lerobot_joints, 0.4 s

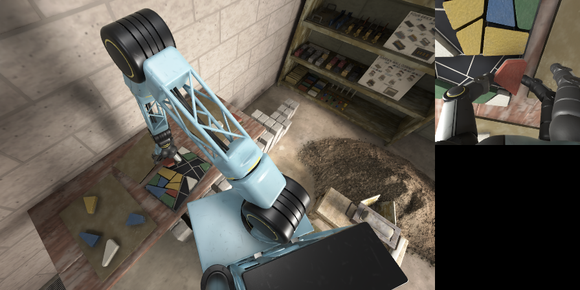R joints -31 52 -1 117 14 9 -30, 542 293 82, 2 4 -100, 69 72 5, 52, tips 0 -39 176, 30 95 176, 0 37 178, -30 95 176. Torso joints 748. Base. Camera 4 183 1024, 49 -17 -85, -32 -95 0
{"j1.pos": -31.3, "j2.pos": 51.9, "j3.pos": -0.9, "j4.pos": 116.8, "j5.pos": 14.3, "j6.pos": 9.2, "j7.pos": -29.8, "grip.pos": 34, "thumb_x.pos": 0.0, "thumb_y.pos": -38.8, "thumb_z.pos": 175.7, "index_x.pos": 30.3, "index_y.pos": 94.7, "index_z.pos": 176.0, "middle_x.pos": 0.0, "middle_y.pos": 36.7, "middle_z.pos": 178.0, "ring_x.pos": -30.3, "ring_y.pos": 94.7, "ring_z.pos": 175.9, "t1.pos": 748.0, "forward.pos": 0.0, "left.pos": 0.0, "turn_left.pos": 0.0}

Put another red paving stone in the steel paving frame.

{"j1.pos": -28.0, "j2.pos": 53.7, "j3.pos": 2.1, "j4.pos": 117.0, "j5.pos": 13.8, "j6.pos": 5.8, "j7.pos": -31.4, "grip.pos": 25, "thumb_x.pos": 0.0, "thumb_y.pos": -23.2, "thumb_z.pos": 171.9, "index_x.pos": 30.3, "index_y.pos": 94.7, "index_z.pos": 176.0, "middle_x.pos": 0.0, "middle_y.pos": 12.5, "middle_z.pos": 171.1, "ring_x.pos": -30.3, "ring_y.pos": 95.0, "ring_z.pos": 175.9, "t1.pos": 748.1, "forward.pos": 0.0, "left.pos": 0.0, "turn_left.pos": 0.0}
